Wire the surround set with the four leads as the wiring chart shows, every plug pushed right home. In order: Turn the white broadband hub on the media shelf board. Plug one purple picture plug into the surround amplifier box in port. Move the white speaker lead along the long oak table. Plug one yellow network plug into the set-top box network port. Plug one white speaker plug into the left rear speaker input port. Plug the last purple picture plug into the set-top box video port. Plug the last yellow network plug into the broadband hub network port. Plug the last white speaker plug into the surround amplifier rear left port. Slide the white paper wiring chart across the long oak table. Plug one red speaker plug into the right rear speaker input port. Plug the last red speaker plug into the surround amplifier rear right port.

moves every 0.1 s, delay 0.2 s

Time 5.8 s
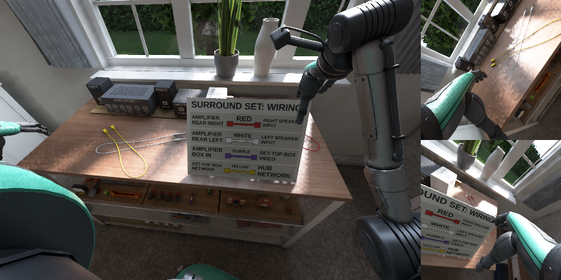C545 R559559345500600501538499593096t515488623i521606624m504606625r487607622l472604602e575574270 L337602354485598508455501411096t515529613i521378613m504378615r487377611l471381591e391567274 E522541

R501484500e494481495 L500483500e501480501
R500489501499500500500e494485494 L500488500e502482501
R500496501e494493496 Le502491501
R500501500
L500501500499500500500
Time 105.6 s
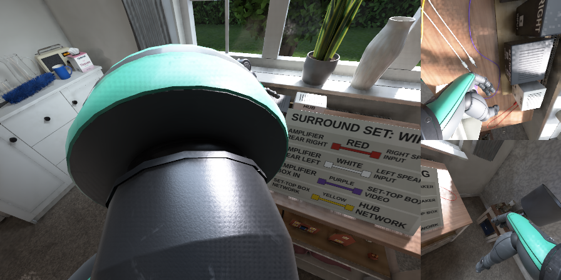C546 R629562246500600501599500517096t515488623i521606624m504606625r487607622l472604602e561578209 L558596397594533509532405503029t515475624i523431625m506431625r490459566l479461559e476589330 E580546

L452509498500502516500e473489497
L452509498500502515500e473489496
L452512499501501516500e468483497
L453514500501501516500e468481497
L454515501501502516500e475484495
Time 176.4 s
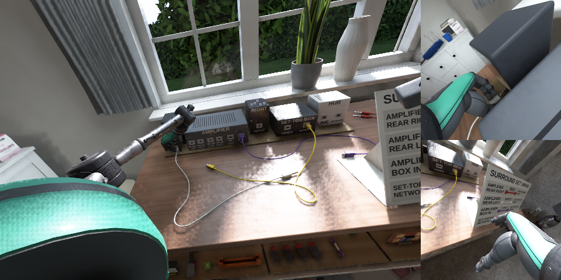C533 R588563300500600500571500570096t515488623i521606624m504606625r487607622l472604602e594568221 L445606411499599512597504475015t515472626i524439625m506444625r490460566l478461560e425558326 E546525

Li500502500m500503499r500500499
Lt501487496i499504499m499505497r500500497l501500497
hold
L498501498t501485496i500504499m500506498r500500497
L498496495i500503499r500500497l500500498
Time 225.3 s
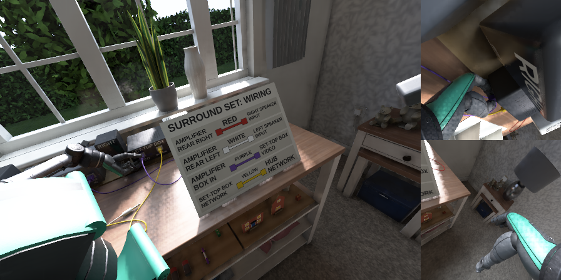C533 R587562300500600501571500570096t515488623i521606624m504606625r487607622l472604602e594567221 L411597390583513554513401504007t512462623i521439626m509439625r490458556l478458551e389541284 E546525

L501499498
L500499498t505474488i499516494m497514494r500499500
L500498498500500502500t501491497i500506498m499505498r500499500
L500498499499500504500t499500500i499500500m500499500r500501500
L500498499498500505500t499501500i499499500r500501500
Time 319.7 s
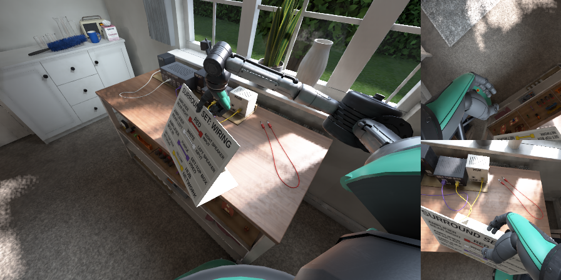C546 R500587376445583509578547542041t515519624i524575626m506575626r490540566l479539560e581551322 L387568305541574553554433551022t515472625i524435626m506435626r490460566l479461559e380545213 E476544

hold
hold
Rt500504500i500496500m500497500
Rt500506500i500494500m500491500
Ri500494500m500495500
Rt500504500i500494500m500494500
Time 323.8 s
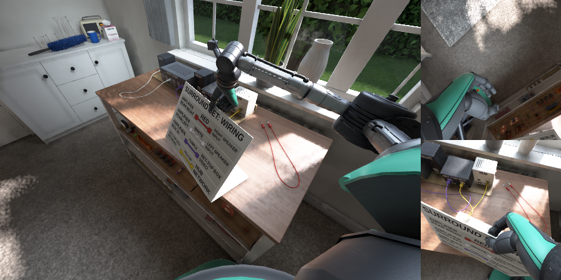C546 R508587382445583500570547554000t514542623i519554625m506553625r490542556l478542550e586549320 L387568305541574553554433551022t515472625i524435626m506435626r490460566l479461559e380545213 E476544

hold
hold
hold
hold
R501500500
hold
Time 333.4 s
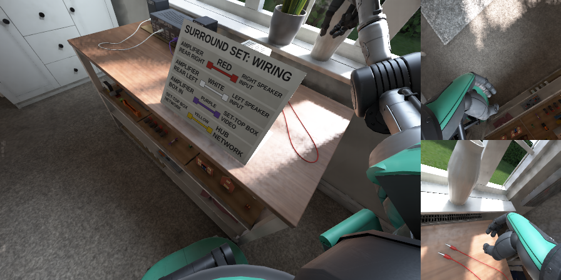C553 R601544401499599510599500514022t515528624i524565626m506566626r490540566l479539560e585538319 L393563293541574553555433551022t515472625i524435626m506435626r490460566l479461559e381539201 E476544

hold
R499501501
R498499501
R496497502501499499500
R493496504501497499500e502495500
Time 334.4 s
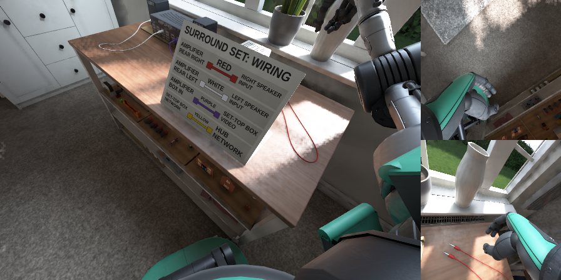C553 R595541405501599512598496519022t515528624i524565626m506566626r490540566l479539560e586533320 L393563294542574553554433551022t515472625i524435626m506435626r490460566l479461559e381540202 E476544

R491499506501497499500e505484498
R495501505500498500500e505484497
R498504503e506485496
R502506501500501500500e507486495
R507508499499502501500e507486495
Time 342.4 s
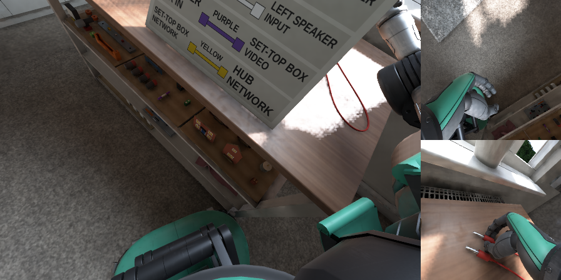C563 R607567397504599511600496509011t515534624i523559625m506561625r491540561l479540555e598535307 L402552278543574552555433550022t515472625i524435626m506435626r490460566l479461559e384521185 E476544

R501488500r500501498
R501475500l500501499
R500468499t501505499m500498500r500501499l500501499
R499471499
R499480500
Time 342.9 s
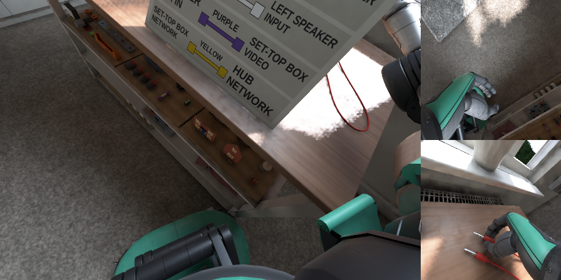C563 R608562397504599510600495508010t515534624i524559625m506561624r490541557l479541552e597532307 L402551277543574552556433550022t515472625i524435626m506435626r490460566l479461559e384521185 E476544

R500490501t500506498i499496499m500497499r499501499
R500496500
hold
hold
hold
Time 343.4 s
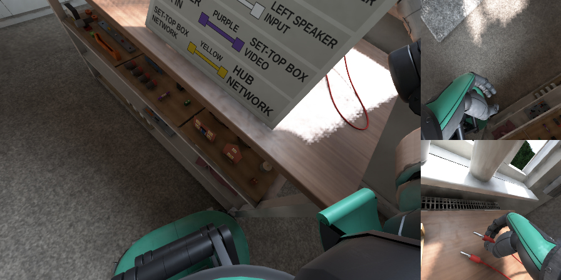C563 R607553397504599510600495509010t515534624i523558625m507560625r490542556l478541552e596529308 L402552278543574552556433550022t515472625i524435626m506435626r490460566l479461559e384521185 E476544

hold
R502499496502500501500
R505496490505500502500
R508493482509500503500
R510491477512500504500
R508491479510500504500
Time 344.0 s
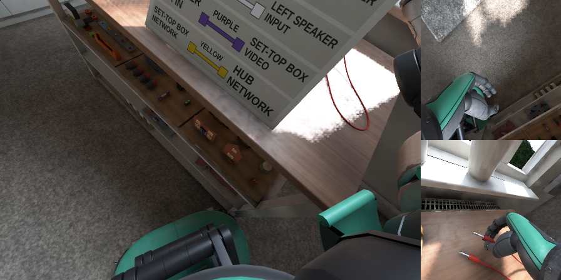C563 R608552395503599514600496508010t515534624i523558625m507560625r490542556l478541552e600530306 L402552278543574552555433550022t515472625i524435626m506435626r490460566l479461559e384521185 E476544

R505493485507500503500
R502497493
hold
hold
Rt502506499m499497499
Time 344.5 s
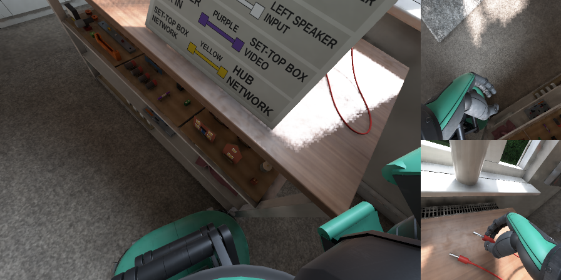C563 R611549387498596529600500508010t515534624i523558625m507560625r490542556l478541552e613529294 L402552278543574552556433550022t515472625i524435626m506435626r490460566l479461559e384521185 E476543

hold
hold
R500498499 L500499500501500500500
R500494499e501495498 L500495500e501495498
R501489499501500500500t500507498m500497499e500492498 L500489499e500496500
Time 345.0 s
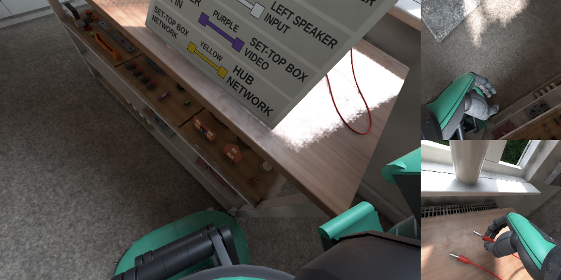C563 R611549387498596528600500508010t516534624i523558625m506560625r490542556l478541552e613529294 L402552278543574552556433550022t515472625i524435626m506435626r490460566l479461559e384521185 E476543

R501484499e498488498 L500484498e500497502
R500482499e497485498 L501482498e500497503
R500478499e496482498 L500479499500500500500e501496504
R500476499500500500500e495482499 L500475500e501493506
R501474499e495481499 L500475500e502490505
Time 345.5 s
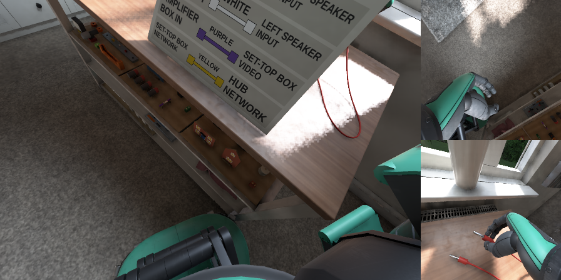C561 R609549390498596529600500509009t515534624i523558625m506560625r490542556l478541552e611531297 L400552280542574553555433549022t515472625i524435626m506435626r490460566l479461559e383526187 E476544

R500478500e495481499 L501478500e503488503
R500479500e495480498 L501479500e503485501
R500478500501500500500e495480498 L500479500e503483500
R500478499e495480498 L500478499e503482500
R500481499e495479498 L500481499e504481499
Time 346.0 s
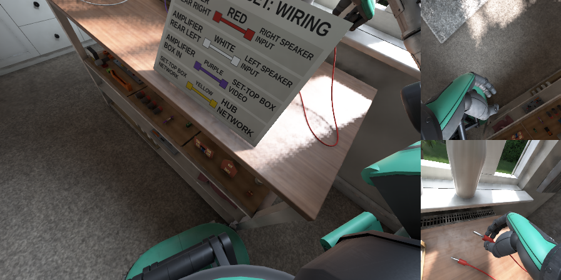C558 R605552398497596529600500510009t515534624i523558625m506560625r490542556l478541552e605536304 L398555285542573553555433549022t515472625i524435626m506435626r490460566l479461559e382536195 E476543

R500479500e494477498 L500479500e504480499
R500477500e493476499 L500477500e503478499
R499476500e493476499 L500477500e503478499
R499479500e494477498 L500479500e503478499
R500479500e494478498 L500479500e503479499
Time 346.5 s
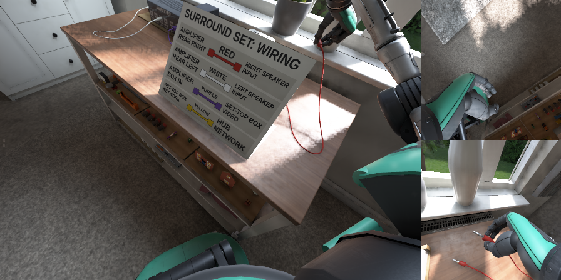C554 R602556405497595530599500510009t515534624i523558625m506560625r490542556l478541552e599540310 L394559291542573554555433550022t515472625i524435626m506435626r490460566l479461559e382541201 E476544

R500478500e494478499 L500478500e503479499
R500479500e494478499 L500479500e503479499
R500479500e494478499 L500479500e503479499
R500481500e494478498 L500480500e503479499
R500479499499500499500e493478499 L500479500e503478499
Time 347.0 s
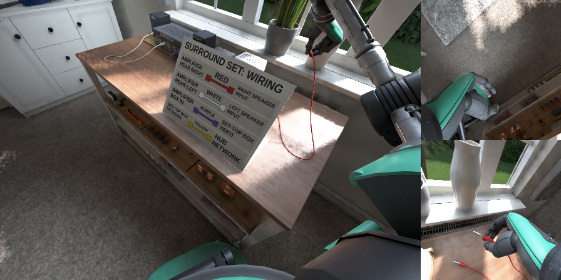C551 R598559412496595530599500511009t515534624i523558625m506560625r490542556l478541552e592541316 L391562297541574554554433550022t515472625i524435626m506435626r490460566l479461559e381542207 E476543

R499478499e493478499 L500479500e503478500
R500479500e494478499 L500479500e503479500
R500481500e494479499 L500480500e503479499
R500479500e494478499 L500479500e502478499
R500479500e494478499 L500479500e502478500
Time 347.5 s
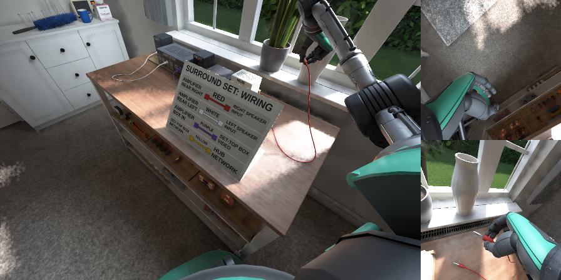C548 R596561416497596529599500511009t515534624i523558625m506560625r490542556l478541552e587544320 L389564301541574554554433550022t515472625i524435626m506435626r490460566l479461559e381545211 E476543

R499480500e493479499 L500480500e502478500
R499480500e493478499 L500480500e502477500
R499481500e493478499 L500480500e502476499
R501483500e494479499 L500483500499500500500e502477498
R500488500e494485499 L500488500e501481498
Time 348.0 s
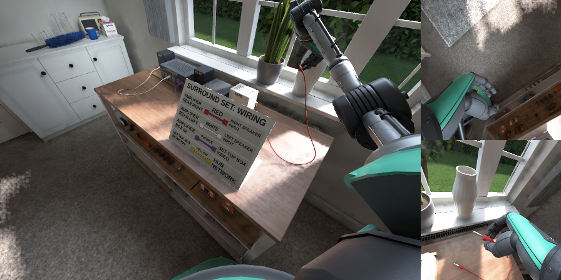C546 R594563421497596529599500511009t515534624i523558625m506560625r490542556l478541552e581544323 L388566305541574554554433550022t515472625i524435626m506435626r490460566l479461559e381545214 E476543

R500493500499500500500e494492500 L500493500e501488498
Re495499501
Rt499507498i500497500
hold
hold
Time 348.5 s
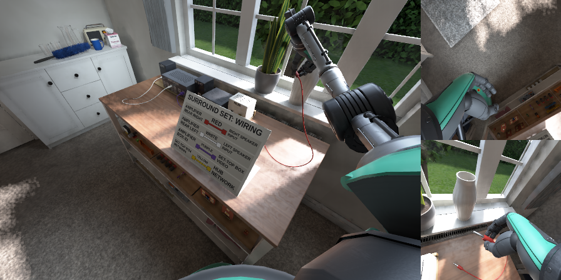C545 R593566423497596528599500511009t515534624i523558625m506560625r490542556l478541552e578547325 L387569307541574553554433551022t515472625i524435626m506435626r490460566l479461559e380547215 E476543

hold
hold
R499503500e494509501 L500503500e499501499
R499511501e487521503 L499510500e498507499
R499517501e483530504 L499515500e498513499
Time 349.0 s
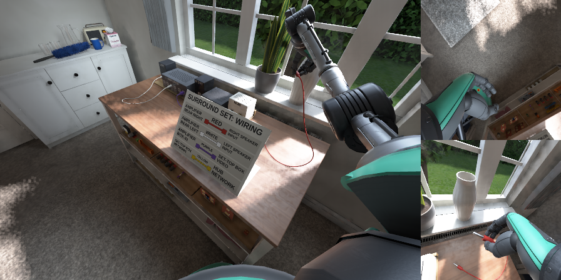C545 R593566423497596529599500511009t514534624i524558626m506560625r490542556l478541552e577548325 L387568307541574553554433551022t515472625i524435626m506435626r490460566l479461559e380546215 E476543

R499513500e484527504 L500513500e498513500
R500505499500500499500e485517503
Re490506502
hold
R500499499
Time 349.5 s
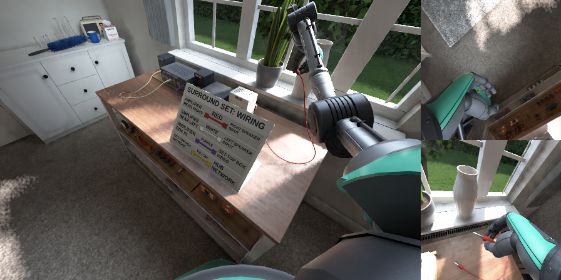C546 R593565421497596528599500511009t514534624i524558626m506560625r490542556l478541552e570552325 L387568305541574553554433551022t515472625i524435626m506435626r490460566l479461559e380545213 E476544

Rt501507498i499496499
hold
hold
hold
hold
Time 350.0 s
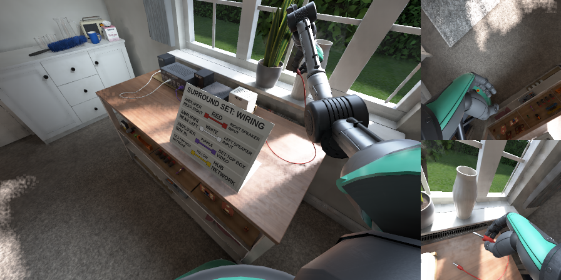C546 R593565421497596529599499511009t515534624i523558626m506560625r490542556l478541552e570553325 L387568305541574553554433551022t515472625i524435626m506435626r490460566l479461559e380545213 E476544

hold
hold
B501500500
B502502499
B504504498
B507506497
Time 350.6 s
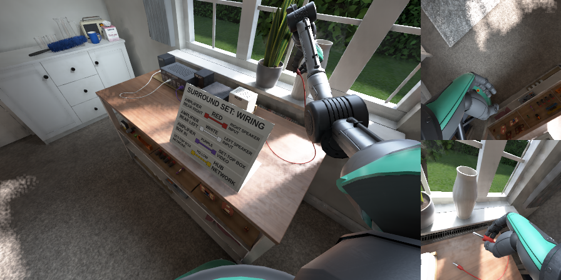C546 R593565421497596529599500511009t515534624i523558626m506560625r490542556l478541552e570553325 L387568305541574553554433551022t515472625i524435626m506435626r490460566l479461559e380545213 E476543

B510508497
B512510496
B514512494
B516513493
B518515493
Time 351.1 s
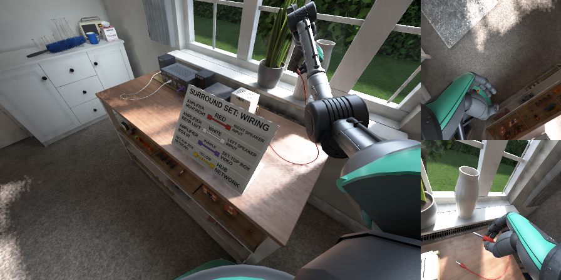C546 R593565421497596529599500511009t515534624i523558626m506560625r490542556l478541552e571553325 L387568305541574553554433551022t515472625i524435626m506435626r490460566l479461559e381545213 E476543

B520517492
B523519491
B525521490
B527522490
B528524489
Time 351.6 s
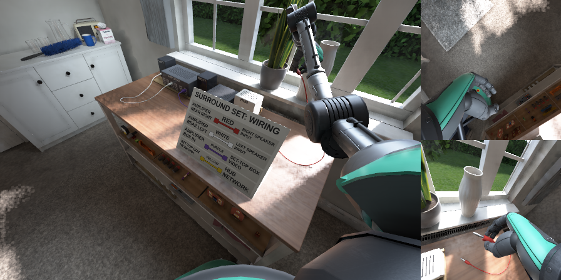C546 R593565421497596529599500511009t515534624i523558626m506560625r490542556l478541552e571553325 L387568305541574553554433551022t515472625i524435626m506435626r490460566l479461559e381545212 E476543

B530525488
B532527487
B534528487
L499500501 B535529486
Rt502507498i500496498 B537530485
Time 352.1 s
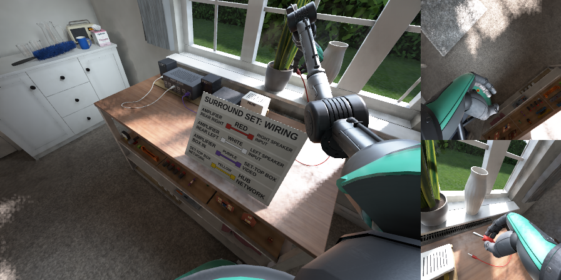C546 R593565421497596529599500511009t515534624i523558626m506560625r490542556l478541552e570553325 L387568305541574553554433551022t515472625i524435626m506435626r490460566l479461559e380545214 E476543

B538531485
B539532484
B541533484
B542535483
B543536483
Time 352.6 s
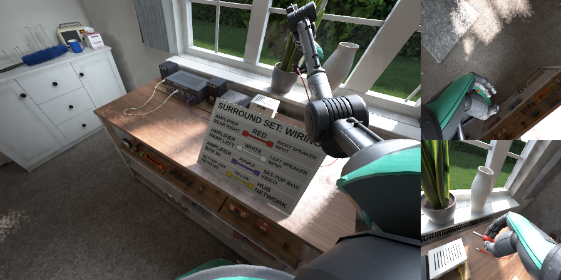C546 R593565421497596529599500511009t515534624i524558625m506560625r490542556l478541552e572553324 L387568305541574553554433551022t515472625i524435626m506435626r490460566l479461559e383545212 E476544

B543536483
B544536483
B545537482
B546537482
B546537482
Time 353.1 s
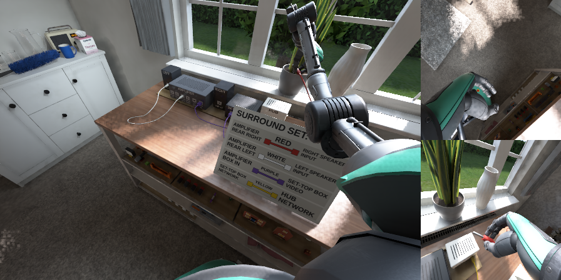C546 R593565421497596529599499511009t515534624i524558625m506560625r490542556l478541552e572553324 L387568305541574553554433551022t515472625i524435626m506435626r490460566l479461559e383545211 E476543

B546538482
B546538482
B546538482
B546538482
B546538482
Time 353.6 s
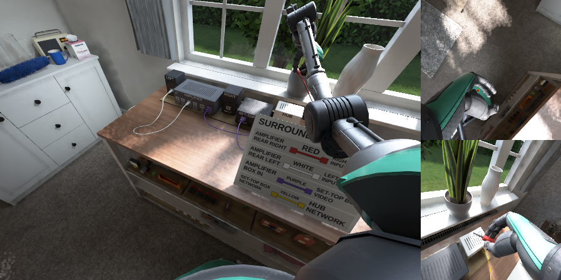C546 R593565421497596529599499511009t515534624i524558625m506560625r490542556l478541552e570553325 L387568305541574553554433551022t515472625i524435626m506435626r490460566l479461559e380545214 E476543

B546537482
B545537482
B544536482
B544536482
B543535483
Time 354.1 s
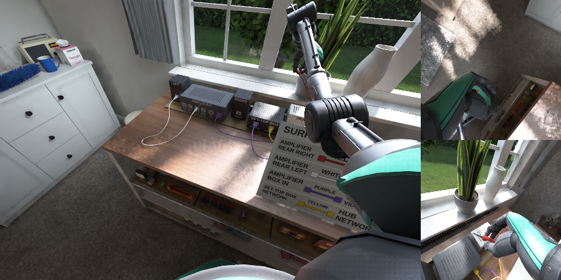C546 R593565421497596529599499511009t515534624i524558625m506560625r490542556l478541552e572553324 L387568305541574553554433551022t515472625i524435626m506435626r490460566l479461559e383545211 E476544

B542535484
B541534484
B540533484
B539532485
B538531485
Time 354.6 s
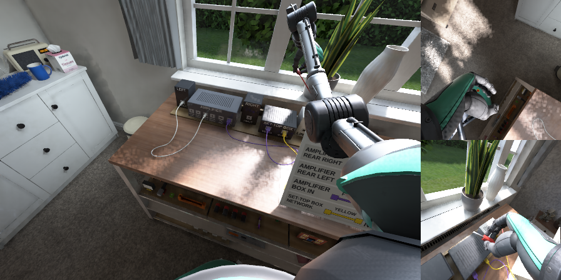C546 R593565421497596529599499511009t515534624i524558625m506560625r490542556l478541552e570553325 L387568305541574553554433551022t515472625i524435626m506435626r490460566l479461559e380545213 E476544

B536529485
B534528486
B532527487
B531526488
B529524489
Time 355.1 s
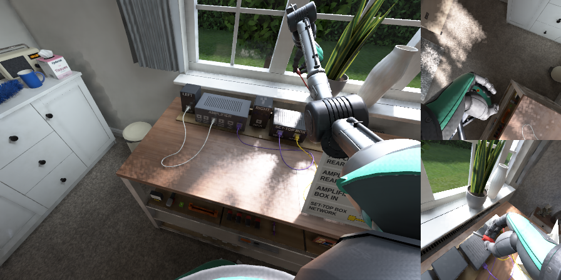C546 R593565421497596529599499511009t515534624i524558625m506560625r490542556l478541552e570553325 L387568305541574553554433551022t515472625i524435626m506435626r490460566l479461559e380545213 E476544

B527523489
B525521490
B524520491
B522518492
B519516492
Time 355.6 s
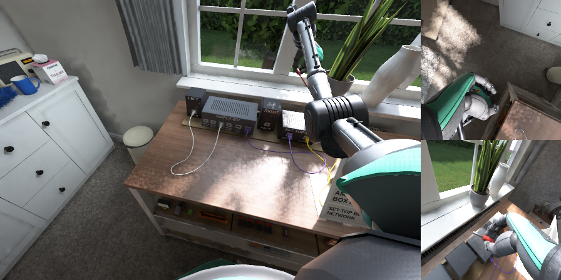C546 R593565421497596529599499511009t515534624i524558625m506560625r490542556l478541552e571553324 L387568305541574553554433551022t515472625i524435626m506435626r490460566l479461559e382545212 E476544

B517514493
B515512494
B512510495
B510509496
B508507497
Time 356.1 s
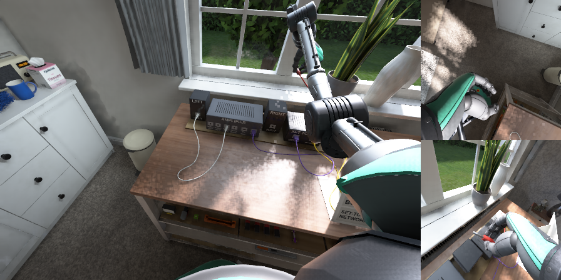C546 R593565421497596529599499511009t515534624i524558625m506560625r490542556l478541552e571553325 L387568305541574553554433551022t515472625i524435626m506435626r490460566l479461559e381545213 E476544

B506505498
B503503499
hold
hold
hold
